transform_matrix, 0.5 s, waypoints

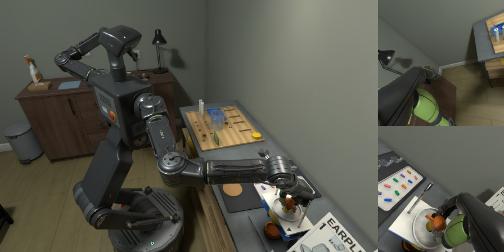R 187 -763 187, 0 4 -100, 88 -48 -2, 25, tips 15 26 124, 24 66 125, 6 66 125, -10 43 56, -22 41 51. L 312 482 386, 0 0 -100, -100 0 0, 96, tips 15 12 123, 21 -106 124, 4 -106 125, -13 -107 122, -28 -104 102. Base. Camera -376 -891 815, 56 62 -55, 73 -68 -3
right matrix: 0.477 0.879 0.003 0.187 0.878 -0.476 0.040 -0.763 0.037 -0.016 -0.999 0.187; gripper: 0.025; thumb: 0.015 0.026 0.124; index: 0.024 0.066 0.125; middle: 0.006 0.066 0.125; ring: -0.010 0.043 0.056; little: -0.022 0.041 0.051
left matrix: 0.000 -1.000 0.001 0.312 -1.000 0.000 0.000 0.482 0.000 -0.001 -1.000 0.386; gripper: 0.096; thumb: 0.015 0.012 0.123; index: 0.021 -0.106 0.124; middle: 0.004 -0.106 0.125; ring: -0.013 -0.107 0.122; little: -0.028 -0.104 0.102
base: 0.000 0.000 0.000

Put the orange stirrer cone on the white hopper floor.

right matrix: 0.476 0.879 0.005 0.188 0.878 -0.476 0.039 -0.763 0.037 -0.014 -0.999 0.179; gripper: 0.010; thumb: 0.017 0.040 0.120; index: 0.023 0.058 0.123; middle: 0.006 0.060 0.123; little: -0.021 0.041 0.051
left matrix: 0.000 -1.000 0.000 0.312 -1.000 0.000 0.000 0.482 0.000 0.000 -1.000 0.386
